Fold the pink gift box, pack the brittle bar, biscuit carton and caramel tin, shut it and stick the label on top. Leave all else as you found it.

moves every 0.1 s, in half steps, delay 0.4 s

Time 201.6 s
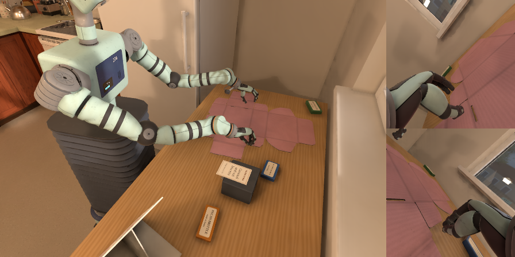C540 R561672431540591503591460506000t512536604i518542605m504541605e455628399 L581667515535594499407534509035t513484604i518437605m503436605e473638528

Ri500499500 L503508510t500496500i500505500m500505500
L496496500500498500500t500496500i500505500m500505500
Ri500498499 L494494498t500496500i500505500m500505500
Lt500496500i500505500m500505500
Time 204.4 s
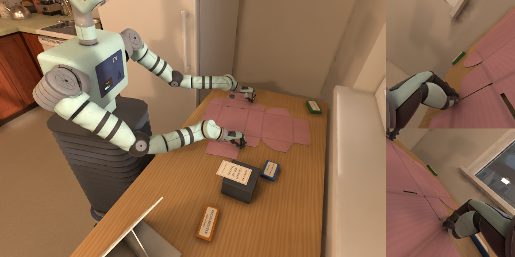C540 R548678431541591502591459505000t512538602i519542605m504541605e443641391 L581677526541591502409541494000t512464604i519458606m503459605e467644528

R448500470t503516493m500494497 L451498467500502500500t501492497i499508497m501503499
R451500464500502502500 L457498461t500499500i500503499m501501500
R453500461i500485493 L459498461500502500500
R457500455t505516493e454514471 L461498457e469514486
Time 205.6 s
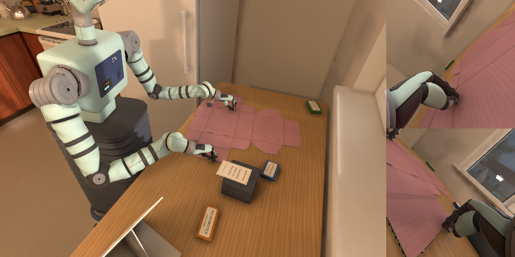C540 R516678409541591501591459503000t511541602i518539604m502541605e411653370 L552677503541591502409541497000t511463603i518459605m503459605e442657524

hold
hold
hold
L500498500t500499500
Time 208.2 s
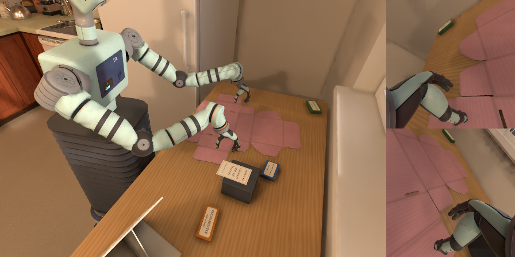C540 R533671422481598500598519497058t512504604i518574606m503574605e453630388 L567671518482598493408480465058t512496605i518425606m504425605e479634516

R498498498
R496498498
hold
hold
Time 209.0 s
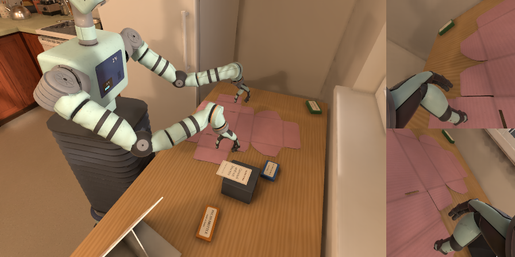C540 R533671422481598500598519497058t512504604i517574606m503574605e453630388 L567671518482598493408481465058t512496605i518426606m504425605e479634516

R488508501 L488506495
R482500503 L479504490
R480500499 L477504490i500502500
R478500498500502502500i501498500e493504482 L475502492
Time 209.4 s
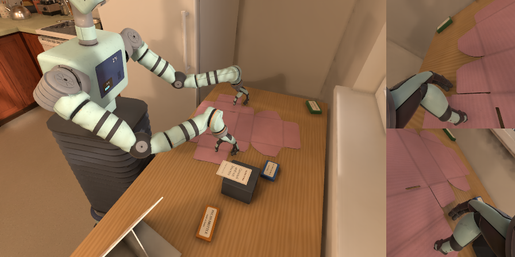C540 R532676421481598500598519497058t512504604i517574606m503574605e451632387 L566676518483598493408481465058t512496605i517426606m504425605e478636516

R469500494e490502471 L471502490i500504500
R461500489500502502500e480512471 L467502486500502504500i500504500m500501500
R455500487i500497500 L463502483500504504500i500504500
R453500483500502502500 L460502479e474522502
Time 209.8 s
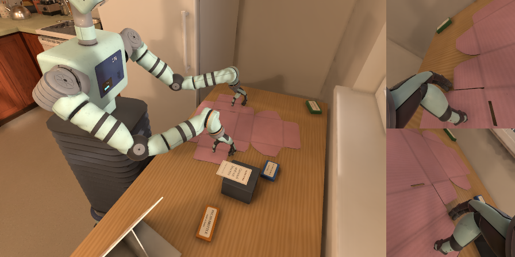C540 R528676421482598500598518496059t512504604i517576605m503574605e449634385 L562676517484598493408482465059t512496605i518423605m504425605e474640515

R454500479500504502500i500497500 L462502475498502502500m500503501e477518512
R456500477 L466502472498504502500e479514510
R460500473500502502500 L470502468i501501500e482512507
R464498469500504502500i499499500 L471502466500504502500e486510507
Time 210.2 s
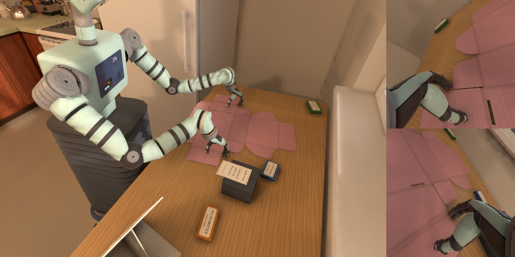C540 R520676419482598501598518495058t512504604i518574605m503574605e443638379 L555676513483598494408482466058t512496605i517426605m503424605e468645514

R465498466 L473502462i500499500e488508507
R470500468i499500500 L475502462498502504500i500499500e492504507
R476500472500502502500i500501500 L478502468e494502504
R480498475m500501500 L482502473498502502500i500499500e496502500
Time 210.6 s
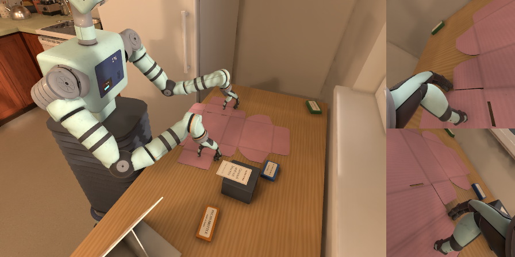C540 R511676413482598501598518492057t512504604i518573605m503574605e435642373 L548676507483598495407483468057t512496605i518427605m503426605e463648516

R487498481i500501500 L486502479e498502496
R493498484i500501500 L491502483i500498500
R497494492 L497496490
R500482498 L500484498
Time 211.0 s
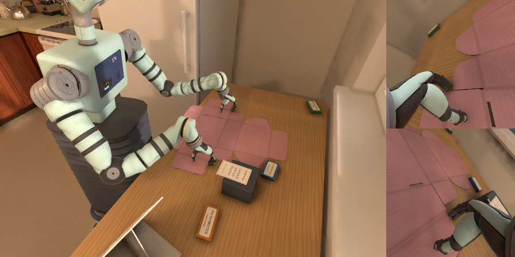C540 R506676407481598502598519491057t512504604i518574605m503574605e430644368 L544676500483598495406482469057t512496605i518427605m503426605e461649517

R500454500 L500456500e516490495
R498434500 L498434500m500499499e524484502
R498450500 L498452502i500501500e518486505
L498482500e510494501
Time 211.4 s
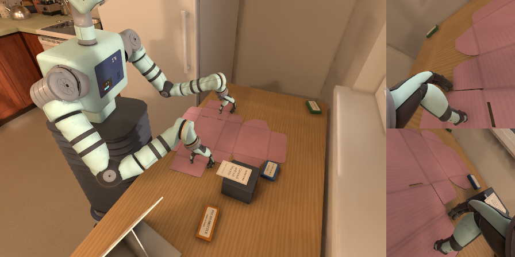C540 R505675405481598502598519491058t512504604i518574605m503575605e429643367 L544675498482598495407481470057t512496605i518425605m503427606e462649516

Lm500499500
hold
hold
L498496500
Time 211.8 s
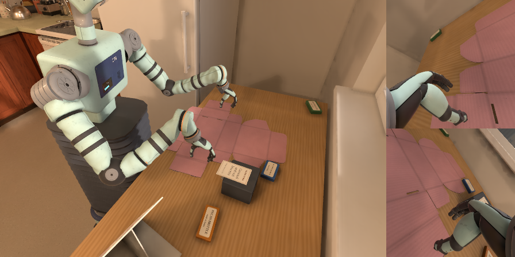C540 R505666405481598502598519491058t512504604i518574605m503575605e432641366 L544666498482598494407481470057t512496605i518426605m503426605e464647516

L498494500
R498496502
hold
hold
hold
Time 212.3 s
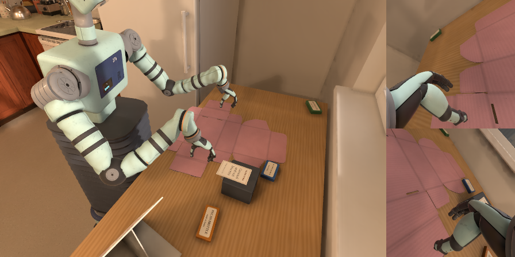C540 R505666405481598502598519491058t512504604i518574605m503575605e432642366 L544666498482598494407481470058t512496605i518426605m503426605e465647516

Li500499500m500501500
Lt500503500i499495500m500510498
Lt500508500i497490500m500528484
Lt501512499i496487499m501534469
Lt500512498i496490498m502525464
Lm502512476
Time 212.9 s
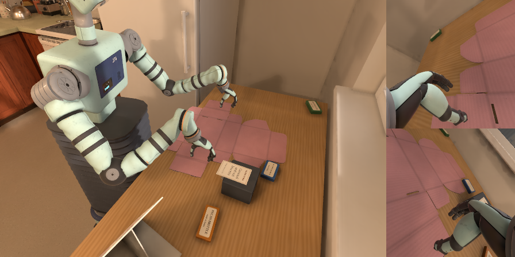C540 R505666405481598502598519491058t512504604i518574605m503575605e432642367 L544666498482598494407481470057t512496605i517425605m503428605e465647516

Lt500504499
Lm500501494
Li500497499
hold
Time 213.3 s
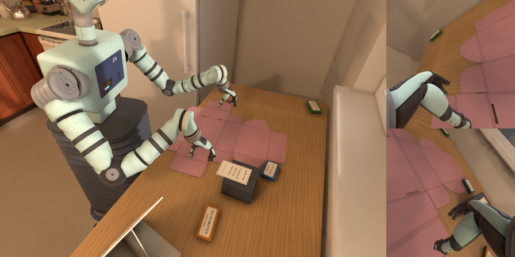C540 R505666405481598502598519491058t512504604i518574605m503575605e432642367 L544666498482598494407481470059t512509603i513413604m505462569e465647516

hold
hold
Rm500499500
Rt500497501i499504501m500490497
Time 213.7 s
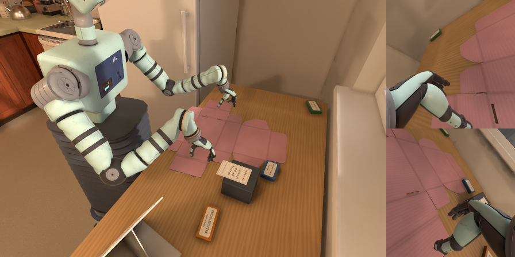C540 R505666405481598502598519491058t512504604i518574605m503575605e432642367 L544666498482598494407481470060t513511603i513413604m505463563e465647516

Rt500492501i497509500m501472485
Rt501488500i496512499m501466470
Rt500489499i496510498m501475465
Rt501493498m501488476
Rt500497499
Rm501498494
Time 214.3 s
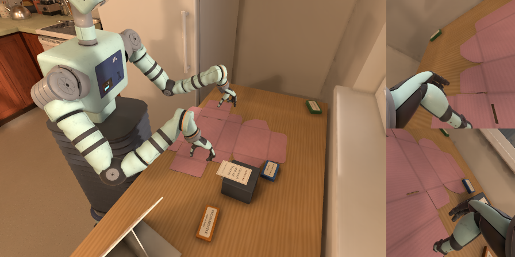C540 R505666405481598502598519491057t512498605i516581606m504555597e432642367 L544666498482598494407481470061t513511603i513412604m505463563e465647516

Rm500500495
Rm500500496
hold
hold
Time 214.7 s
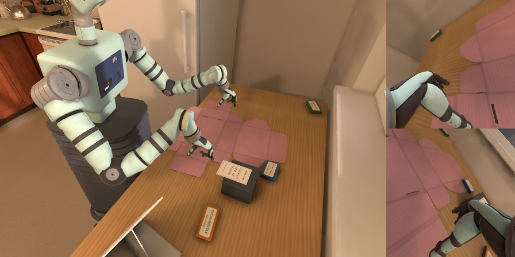C540 R505666405481598502598519491060t513490603i513589604m505537567e432642367 L544666498482598494407481470061t513511603i513412604m505463563e465647516

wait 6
R479500514502482494500t500508501i500497501 L484498505498522496500t500492501i500504501
R462504527503462488500t500511498i500492500 L471500510495544492500t500488498i500508499
R456506529503456484500t500514493i500489496 L467502512495550490500t500485493i500512493
R458506531503456486500t500513488i500488491 L467502512493550490500t500486487i500510490
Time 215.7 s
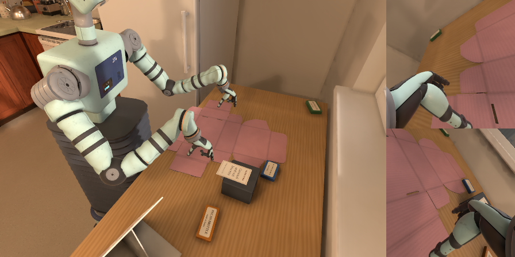C540 R505666405481598502598519491061t512489603i513589604m505537562e432642367 L544666498482598494407481470061t513511603i513412604m505463563e465647516

R460506531503454486500t500510488i500488487 L467504512493550490500t500489489i500510487
R460508529505454486500t501511493i501490491 L469504514493550490500t500490493i500510492
R460508529505456488500t501510497i501490495 L469504514493550492500t501491497i501510496
R458508529505456488500t501509499i501491499 L467502512495550492500t501489499i501509499
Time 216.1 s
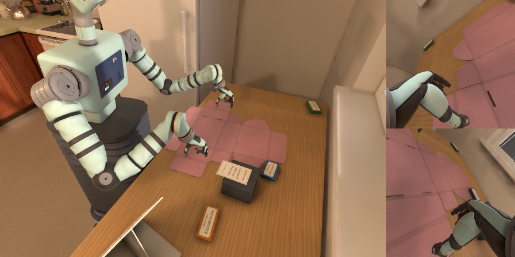C540 R498667410490600499598510518042t513503600i513578603m505537562e424644362 L539667500486599497401486500040t513497600i513425602m505463563e457650527

R458506527505456486500t501508499i501494499 L467502512495552490500t501494500i500501500
R458506527503456486500t500501499i500498499 L469502512493552490500t500499500i501503499m500500499
R460508529503456486500t499496500i500498500 L469504514493550490500t499505500i500503500
R460508529505454488500t500498500i500496500 L467504514493550490500t500501500i501505500
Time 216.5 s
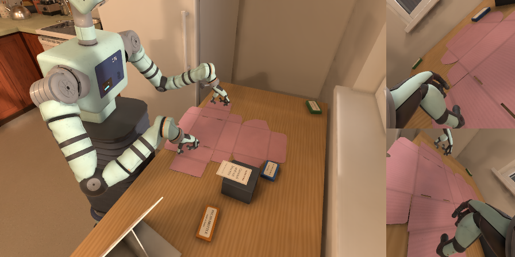C540 R490669417501600500586499550022t514516591i514564592m505537562e416644357 L532668503492600497408494538022t514484591i513436592m505463563e450651538

R460508527505454488500t500502500 L467504514493550492500t500498500i500505500e486494523
R464508525503460488500 L469502514493550492500t501496500
R477504516503476492500t500504500 L469502512495550490500t501496500m500500501
R492498505502492498500t500502499i500498499 L469502512495550490500t500498499i500503499m501500500
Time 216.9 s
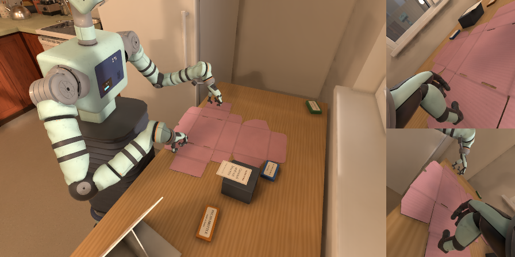C540 R481671424512599505563489576018t514518590i514560591m505537562e411643352 L525669506498600495429502570018t513482591i514441591m505463562e445649547

Rt500506498i501493498m500500498 L469504514495550492500t500493497i501507497m500500498
R498498500t500501500i500500501m500500501 L471504514495546492500t500499500i500500501m500500501e503492512
Rt501504499i501496499m500500499 L482500507496528496500i499498501m500500501
Rt500499501i499503501m500500501
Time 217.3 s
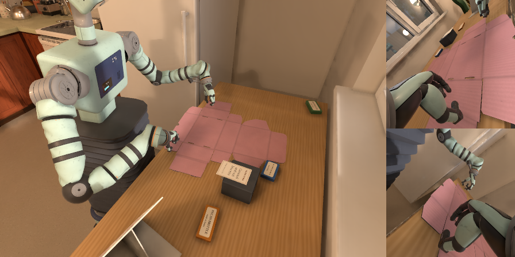C540 R476673428518598510542483589013t514521591i514556591m505536562e409642350 L519671509503600491461509592012t514479591i514444591m505464562e443647552

Rt500499501 Li500498500
Ri499503501
hold
Le500518468
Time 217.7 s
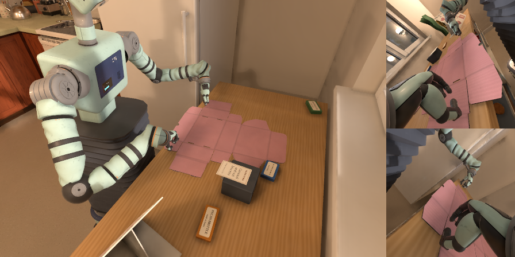C540 R476673428517598510543483589008t514525589i515553591m505536562e409642350 L514672511505599487487514598009t514477590i515446591m505464562e443646553

Le501534436
R498498498 Le505536425
Le508530423
Le512522423
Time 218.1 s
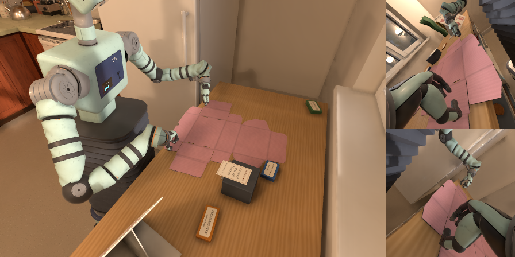C540 R476673428517598510543483589010t514523591i514556592m505536562e409642351 L514672511504599487487513598011t514477591i515444591m506463562e443648551

Le512514441
hold
hold
hold
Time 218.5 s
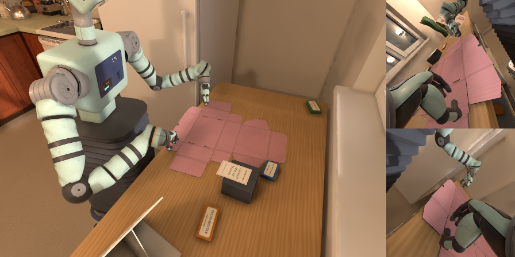C540 R476673428517598510543483589010t514523591i514556592m505536562e409642350 L514672511504599486487514598011t514477591i515444591m506463562e444654534

R498502502 L484502507498522494500
R498506502 L473508512495544490500
L471510514495550490500
R498502500 L473510514495546492500e502480550
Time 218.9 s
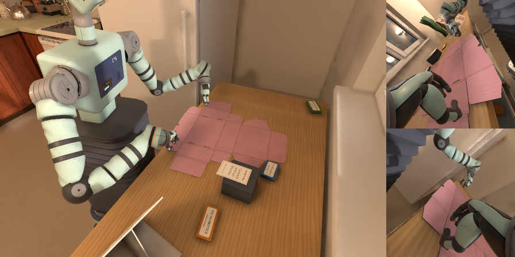C540 R476673428517598510543483589010t514523591i514556592m505536562e409642350 L514672511504599487487514598011t514477591i515444591m506463562e445655531

R498514500 L481518509498528496500e499486534
R498528500 L492528503500510498500e497498508
R498530498 L498530500
R498524498 L498524498
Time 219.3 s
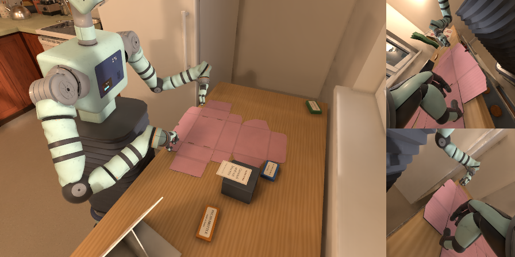C540 R476674428517598510543483589010t514523591i514556592m505536562e409642351 L509674513506598482518516597011t514477591i515444591m506463562e444652541

R498512500 L498512498
R498502500 L498502500
Rt501499501
hold
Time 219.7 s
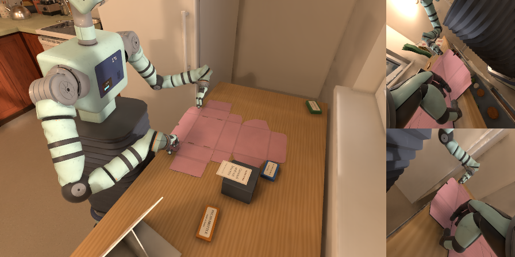C540 R476680428517598511543483589010t514523591i514556592m505536562e407644352 L508680514506598481527517595011t514477591i515444591m506463562e444652541

R500500502 L498502496
R503498514 L495500486
R508496523500500500500 L492496479t501501502
R505488518494500502500t501499501 L493488482504498498500
R501478512490502503500e521502514 L495478488510498495500
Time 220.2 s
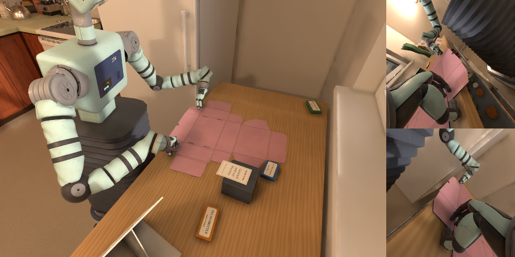C540 R475681428517598510543483589010t514524590i514556592m505536562e407644353 L508681514506598482527516595010t514476590i515444591m506463562e444652540

R503468514484504505500e533500518 L495468488516496493500
R503460516477506508500t500503498 L491462483521494490500t501496498
R508456525473506508500t500504497 L488458475527494488500t501495497
R512456533471508510500t500506497 L488458467529492488500t501493496e504500498
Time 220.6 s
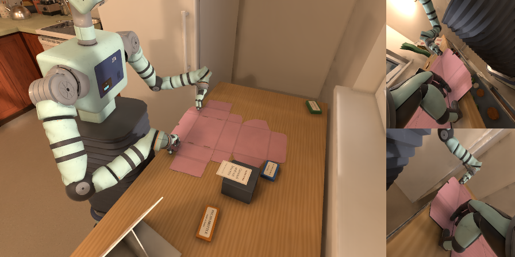C540 R477680431516599507543487589013t515520592i514556592m505536562e411645355 L507680511507599485526513596014t514480593i515444591m506463562e442653540

R515460539469508510500t500506496 L485464459529492488500t501493496e507502491
R515468539467508510500t500502499 L485468457529492488500t500499499e512498495
R515474545469508508500t500499500 L483476455527492488500t499501500e513498491
R516482549472508506500t500499501 L480484451523492488500e513500485
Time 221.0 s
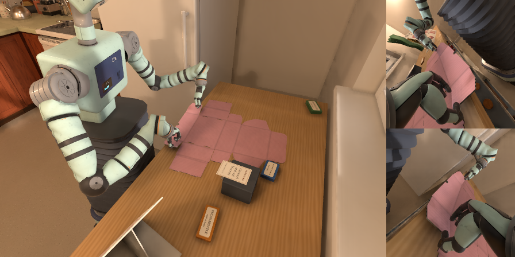C540 R478672434510599489547505588013t515521592i514556592m505536562e426642362 L506671508515599504523493597013t515479592i515444591m506463562e442653541

R516490549484506501500 L478490449513494491500e506506477
R516496547494502496500 L478498451502496494500e494514468
R515506545500502494500 L480506451496498496500e483520461
R515516543500502494500 L481516453496498496500e475520456
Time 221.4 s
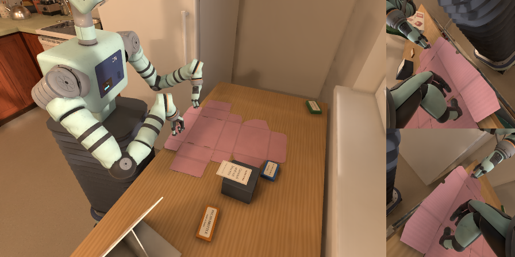C540 R481666443501594465551530581010t515524590i514556592m505536562e444636377 L503666499524593527515470594010t515476590i515444591m506463562e444652539

R513524539500502494500 L483522459498498494500
R510528531502502494500 L486526467498498494500
R505528518 L488528479
R501524508502500498500 L493526488
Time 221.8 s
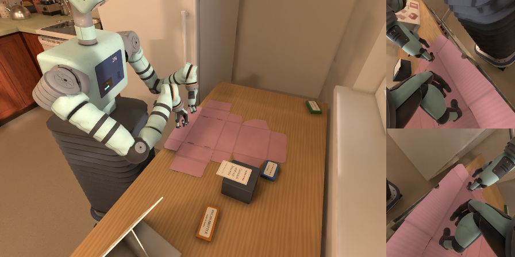C540 R485667454501591459554534577010t515523591i514556592m505536562e448635388 L499667488527592529510467594010t514477590i515444591m506463562e441656531

R499512508 L493514488
R500494506i500503501 L495494490i499497501
R503454492504498498500i500504501 L506454500498504498500i499496501m499500500e530494498
R510420475508496495500 L525422508492506501500i499495501e559482510
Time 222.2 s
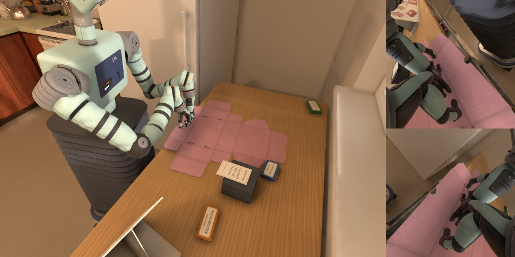C540 R488674459504591459556532577009t515523591i515553591m505536562e447637391 L498674484529591529508468594009t514477590i515447591m506463562e435658527

R526432446513494491500i499503500 L556432520486506503500e571476515
R542460421519494489500i499500500 L582460528480506503500i500500499e567474509
R549480408521494488500 L595480531476506504500e560476498
R553492408521494488500i500499500 L599490531476506504500i500502500e559474488
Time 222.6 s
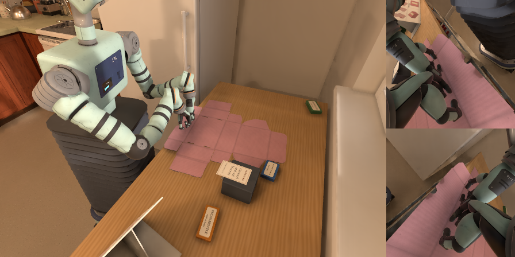C540 R488669457506593462556528578010t515523591i515556592m505536562e448635387 L499669484529593525509472595010t514477590i514444592m505464562e441657528

R558510412523494490500 L598508527477506508500e563472479
R560526413524494494500 L598524523479504510500e568464473
R560532415524496496500 L600530521481504511500e576454472
R558532421524496496500 L596528519483504511500e584438474
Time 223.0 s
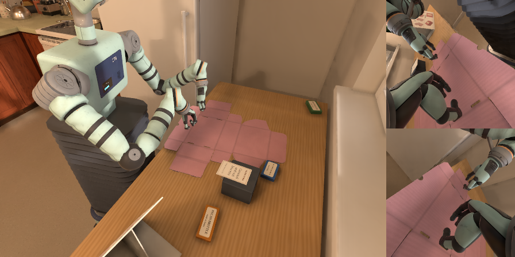C540 R499661441515596477554512584011t515523591i514557592m505536562e443634369 L517662489526596508515488598011t514477590i514443591m505464562e455651528

R549526434520496497500 L579524516484502507500
R538518445516498495500 L563518513488502505500
R531516454514498495500 L555516512490502505500
R522512466510498497500 L539510509494500502500
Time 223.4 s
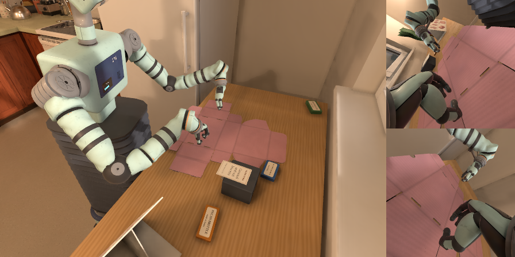C540 R512668423519598495550494586011t515523591i514556592m505536562e436634360 L540668494516598490519506598011t514477590i514444592m505464562e472640523

R509504485 L514502505498500500500
R500498498 L500496502
hold
hold
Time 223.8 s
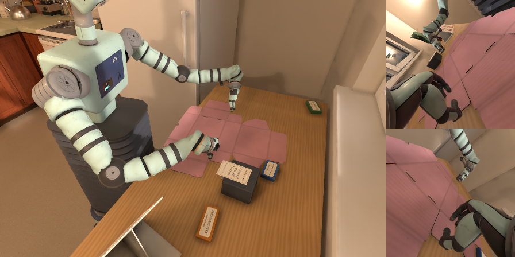C540 R522672412521597508548483586011t515523591i514556592m505536562e436634359 L554673496509598480521518596011t514477590i514444592m505464562e487622521

hold
hold
L494496498
hold
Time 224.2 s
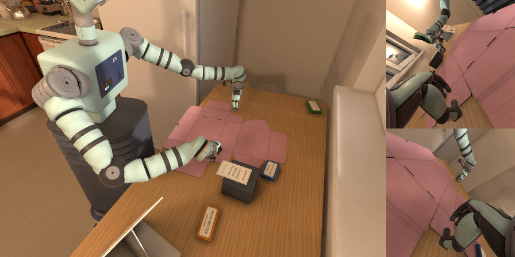C540 R522673411521597509548482586011t515523591i514556592m505536562e436634359 L555673496510597480521518596011t514477590i514444592m505464562e488621521

hold
R498518500 L494516498
R500538500 L494536498500498500500
R500536500 L494532498
